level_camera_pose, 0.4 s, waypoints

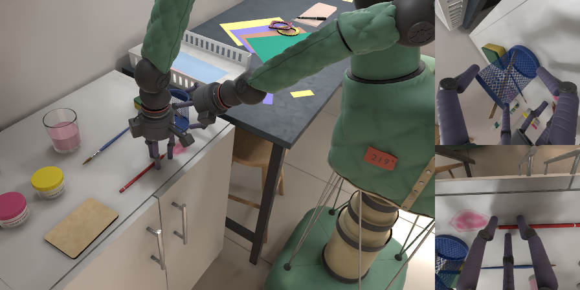R -118 644 651, 0 100 0, -7 0 -100, 40. L -76 593 788, -72 58 39, 51 82 -27, 102. Camera 656, 3 67 74, 100 -5 0
R471661413500600500493500400040 L481648447428558539551582473102

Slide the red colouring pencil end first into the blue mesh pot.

L480648447428558539551582473102
